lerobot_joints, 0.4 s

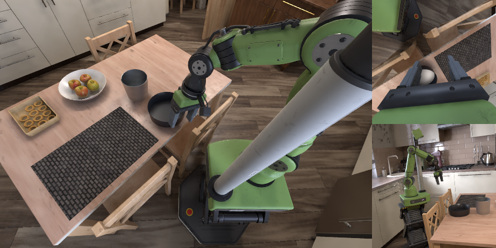R joints -61 9 -8 122 -21 43 36, 142 300 1040, -15 19 -97, -51 83 24, 66. Torso joints 210. Camera -185 323 1524, 54 -7 -84, 0 -100 8
{"j1.pos": -60.7, "j2.pos": 9.0, "j3.pos": -7.6, "j4.pos": 122.1, "j5.pos": -20.6, "j6.pos": 43.2, "j7.pos": 36.3, "grip.pos": 70, "t1.pos": 209.6}

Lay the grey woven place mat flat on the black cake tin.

{"j1.pos": -57.4, "j2.pos": 24.8, "j3.pos": -4.6, "j4.pos": 115.6, "j5.pos": -25.2, "j6.pos": 28.6, "j7.pos": 69.7, "grip.pos": 70, "t1.pos": 209.6}
